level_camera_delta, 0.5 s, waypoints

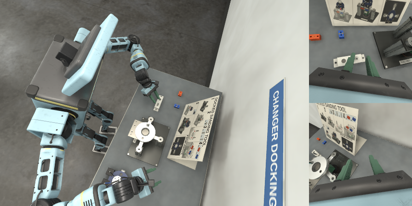R 75 893 55, 66 69 29, 40 1 -92, 50. L 94 1055 556, 51 73 -45, -66 -1 -75, 32. Base. Camera 1154, 7 89 45, 100 -8 0

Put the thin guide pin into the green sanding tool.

R500500500 L516556497499500501500 B500500500
